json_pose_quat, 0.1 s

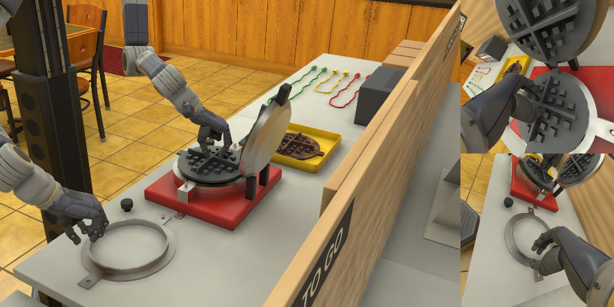R 423 -399 870, 0 0 -100, 50 87 0, 16, tips 15 31 124, 24 62 125, 6 62 125, -10 40 66, -22 39 60. L 502 5 907, 0 0 -100, -71 -70 0, 18, tips 15 -30 124, 23 -62 125, 6 -63 125, -10 -43 56, -22 -42 51. Base. Camera 1051 -922 1484, -42 78 -47, 87 49 3
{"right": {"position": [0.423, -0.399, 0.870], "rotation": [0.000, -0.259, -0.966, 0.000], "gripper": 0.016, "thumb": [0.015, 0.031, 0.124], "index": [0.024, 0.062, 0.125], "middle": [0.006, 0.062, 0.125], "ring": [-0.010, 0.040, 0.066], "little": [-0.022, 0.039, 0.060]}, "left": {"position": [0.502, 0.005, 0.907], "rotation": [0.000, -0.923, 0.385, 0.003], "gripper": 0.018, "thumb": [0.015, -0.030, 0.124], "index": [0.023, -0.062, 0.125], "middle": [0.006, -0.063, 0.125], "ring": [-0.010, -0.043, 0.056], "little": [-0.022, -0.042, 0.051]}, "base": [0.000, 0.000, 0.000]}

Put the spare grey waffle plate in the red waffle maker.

{"right": {"position": [0.422, -0.399, 0.870], "little": [-0.021, 0.039, 0.060]}, "left": {"position": [0.502, 0.006, 0.903], "gripper": 0.002, "thumb": [0.018, -0.062, 0.110], "index": [0.022, -0.046, 0.119], "middle": [0.005, -0.047, 0.118], "ring": [-0.010, -0.043, 0.055], "little": [-0.021, -0.041, 0.052]}}
